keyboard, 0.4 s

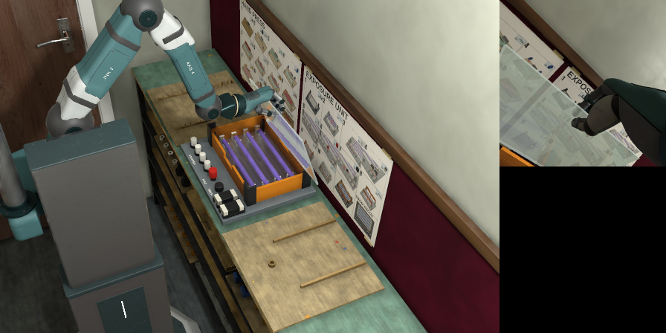R 83 1084 1407, 57 78 26, 71 -63 31, 1, tips 15 32 124, 24 48 125, 5 48 125. Base. Camera 2225, 0 68 73, 100 0 0

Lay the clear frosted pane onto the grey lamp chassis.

> x1 B 82 0 0.1
